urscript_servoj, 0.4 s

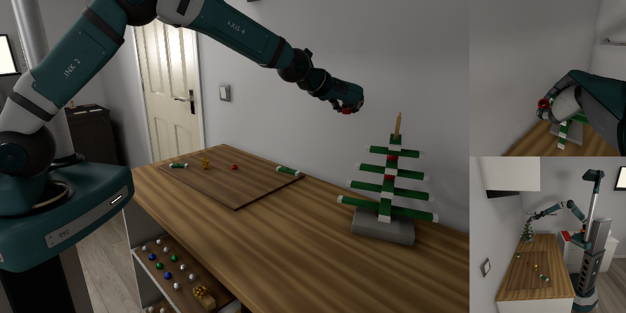R joints -41 37 81 4 62, 605 530 1143, 4 74 -67, 100 -6 0, 11, tips 15 29 124, 15 64 125, 7 45 63. Torso joints 678. Base. Camera 612 -340 1322, -34 87 -35, 93 35 -4
servoj([-0.7233, 0.6485, 1.4221, 0.0665, 1.0778])
rq_move(226)
set_thumb([0.015, 0.029, 0.124])
set_index([0.015, 0.064, 0.125])
set_middle([0.007, 0.045, 0.063])
set_torso([0.678])
set_base([0.000, 0.000, 0.0000])

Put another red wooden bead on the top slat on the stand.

servoj([-0.6076, 0.7746, 1.1048, 0.2521, 1.0772])
rq_move(255)
set_thumb([0.017, 0.043, 0.120])
set_index([0.017, 0.051, 0.121])
set_base([0.000, 0.000, 0.0002])
